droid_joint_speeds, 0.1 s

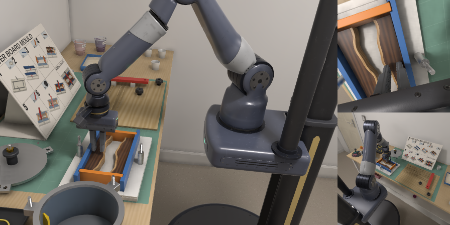R joints -22 48 86 0 46 -67, 500 174 866, 0 0 -100, 100 -2 0, 14. Torso joints 523. Base. Camera 277 1021 1501, 2 -86 -50, -99 -7 8

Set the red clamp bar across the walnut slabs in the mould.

[0.00, -0.12, -0.01, 0.00, 0.13, 0.00, 0.87, -0.001, 0.000, 0.000, 0.00]
